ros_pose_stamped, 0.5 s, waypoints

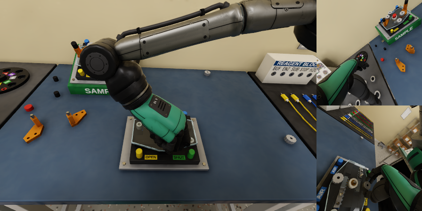R 366 -112 72, -2 -2 -100, -52 -85 3, 23, tips 15 28 124, 23 66 125, 7 66 125, -10 41 66, -22 39 60. L 496 346 154, 0 0 -100, -99 17 0, 96, tips 15 12 123, 21 -106 124, 4 -106 125, -13 -107 122, -28 -104 102. Base. Head -16 32. Camera 176 -24 378, 69 -23 -69, -26 -96 6
right_pose: {position: {x: 0.3657, y: -0.1116, z: 0.0718}, orientation: {x: 0.963, y: -0.269, z: -0.005, w: 0.014}}
right_gripper: {position: 0.0231}
right_thumb: {thumb_x: 0.0149, thumb_y: 0.0279, thumb_z: 0.1244}
right_index: {index_x: 0.0234, index_y: 0.0660, index_z: 0.1254}
right_middle: {middle_x: 0.0066, middle_y: 0.0659, middle_z: 0.1253}
right_ring: {ring_x: -0.0100, ring_y: 0.0405, ring_z: 0.0658}
right_little: {little_x: -0.0216, little_y: 0.0388, little_z: 0.0598}
left_pose: {position: {x: 0.4963, y: 0.3460, z: 0.1539}, orientation: {x: -0.645, y: 0.764, z: 0.001, w: 0.000}}
left_gripper: {position: 0.0960}
left_thumb: {thumb_x: 0.0150, thumb_y: 0.0121, thumb_z: 0.1230}
left_index: {index_x: 0.0211, index_y: -0.1057, index_z: 0.1242}
left_middle: {middle_x: 0.0039, middle_y: -0.1064, middle_z: 0.1255}
left_ring: {ring_x: -0.0125, ring_y: -0.1069, ring_z: 0.1215}
left_little: {little_x: -0.0281, little_y: -0.1044, little_z: 0.1022}
base: {forward: 0.0000, left: 0.0000, turn_left: 0.000}
head: {pan: -0.273, tilt: 0.558}

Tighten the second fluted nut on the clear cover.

right_pose: {position: {x: 0.3657, y: -0.1123, z: 0.0720}, orientation: {x: 0.827, y: -0.563, z: -0.009, w: 0.012}}
right_gripper: {position: 0.0037}
right_thumb: {thumb_x: 0.0173, thumb_y: 0.0509, thumb_z: 0.1173}
right_index: {index_x: 0.0224, index_y: 0.0532, index_z: 0.1216}
right_middle: {middle_x: 0.0055, middle_y: 0.0549, middle_z: 0.1211}
right_ring: {ring_x: -0.0099, ring_y: 0.0406, ring_z: 0.0608}
right_little: {little_x: -0.0204, little_y: 0.0394, little_z: 0.0549}
left_pose: {position: {x: 0.4962, y: 0.3461, z: 0.1538}, orientation: {x: -0.645, y: 0.764, z: 0.001, w: 0.000}}
left_thumb: {thumb_x: 0.0150, thumb_y: 0.0120, thumb_z: 0.1231}
left_middle: {middle_x: 0.0039, middle_y: -0.1063, middle_z: 0.1255}
head: {pan: -0.275, tilt: 0.556}
